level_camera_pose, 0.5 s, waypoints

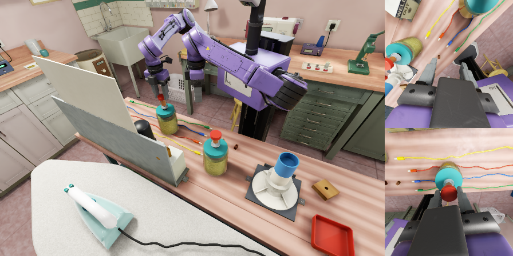R -177 437 684, 0 100 -1, -92 1 40, 40. L -7 406 623, 0 100 0, 1 0 100, 58. Camera 1508, -5 69 72, 100 8 0
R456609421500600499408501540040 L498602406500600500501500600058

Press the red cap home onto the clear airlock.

R456611421500600500408500540031
